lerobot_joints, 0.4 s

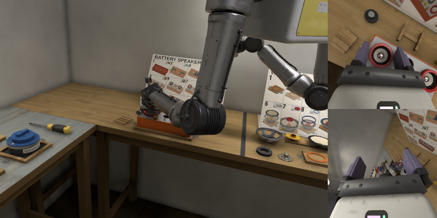R joints -8 11 -23 137 12 -47 -124, 411 -70 362, 83 52 -21, 12 -54 -83, 94. L joints -7 9 -4 96 35 -44 144, 462 205 83, 66 -37 -65, -48 -88 0, 62. Torso joints 551. Base. Camera -474 742 519, 78 -50 -37, -52 -85 7
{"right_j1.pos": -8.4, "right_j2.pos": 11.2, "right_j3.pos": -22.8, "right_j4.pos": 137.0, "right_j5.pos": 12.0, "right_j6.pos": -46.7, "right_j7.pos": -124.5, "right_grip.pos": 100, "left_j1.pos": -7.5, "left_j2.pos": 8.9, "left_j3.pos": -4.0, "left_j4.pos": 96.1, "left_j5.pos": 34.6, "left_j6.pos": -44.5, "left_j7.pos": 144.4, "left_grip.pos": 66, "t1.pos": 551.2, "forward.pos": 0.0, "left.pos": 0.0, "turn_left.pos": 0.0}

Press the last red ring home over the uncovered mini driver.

{"right_j1.pos": -8.5, "right_j2.pos": 11.2, "right_j3.pos": -22.8, "right_j4.pos": 137.4, "right_j5.pos": 11.9, "right_j6.pos": -47.1, "right_j7.pos": -124.4, "right_grip.pos": 100, "left_j1.pos": -7.7, "left_j2.pos": 8.6, "left_j3.pos": -4.0, "left_j4.pos": 95.4, "left_j5.pos": 33.7, "left_j6.pos": -44.4, "left_j7.pos": 144.2, "left_grip.pos": 76, "t1.pos": 549.7, "forward.pos": 0.2, "left.pos": 0.1, "turn_left.pos": 0.0}
